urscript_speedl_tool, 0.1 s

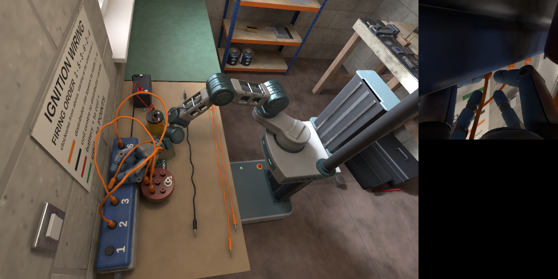R -225 736 310, -67 -2 -74, 54 -69 -47, 33, tips 0 -26 158, 26 0 157, 0 26 157, -26 0 157. Base. Camera 1715, 11 83 55, 99 -14 0

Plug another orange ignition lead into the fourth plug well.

speedl(in_tool([0.000, 0.000, 0.000, 0.00, 0.00, 0.00]), a=5)
rq_move(216)
set_thumb([0.000, 0.011, 0.001])
set_index([0.000, 0.000, 0.000])
set_middle([0.000, 0.000, 0.000])
set_ring([0.000, 0.000, 0.000])
set_base([0.000, 0.000, 0.00])
